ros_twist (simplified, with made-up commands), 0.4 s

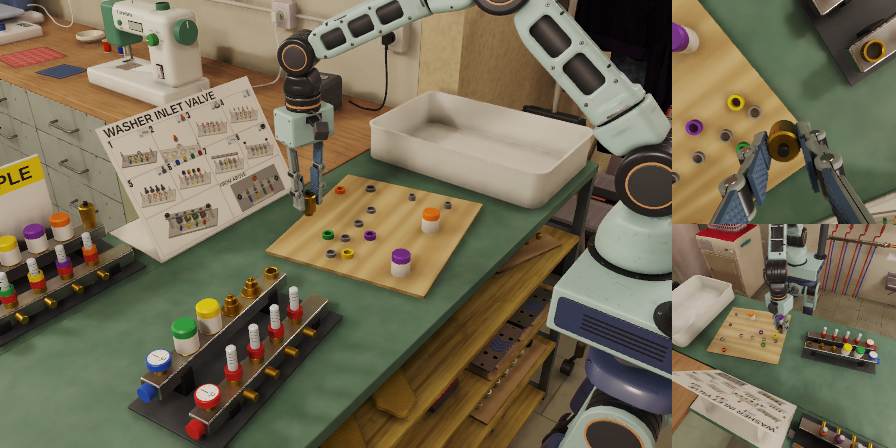R 598 151 168, -1 0 -100, 20 98 0, 29. Base. Camera -136 960 765, 54 -66 -52, -78 -63 -1

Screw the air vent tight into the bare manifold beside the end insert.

twist: {linear: {x: -0.053, y: 0.227, z: 0.014}, angular: {x: 0.02, y: 0.00, z: 1.08}}
gripper: {position: 0.000}
cmd_vel: {linear: {x: 0.000, y: 0.000}, angular: {z: 0.000}}
